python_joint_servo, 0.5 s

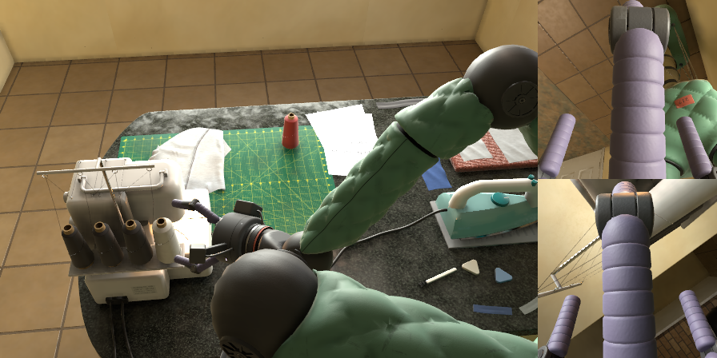R joints 9 21 23 98 38 -53 51, 682 -394 290, 78 -55 -32, -27 17 -95, 101. L joints -29 42 -6 68 -18 86 31, 571 -20 427, 0 0 -100, 0 -100 0, 102. Torso joints 356. Camera 586 143 971, -6 -68 -73, -100 9 0
right.servo_j([0.156, 0.366, 0.406, 1.719, 0.669, -0.917, 0.884])
right.gripper.move(0.101)
left.servo_j([-0.500, 0.737, -0.108, 1.190, -0.307, 1.499, 0.549])
left.gripper.move(0.102)
torso.move(0.356)

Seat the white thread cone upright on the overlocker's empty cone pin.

right.servo_j([0.133, 0.320, 0.415, 1.769, 0.693, -0.935, 0.878])
right.gripper.move(0.102)
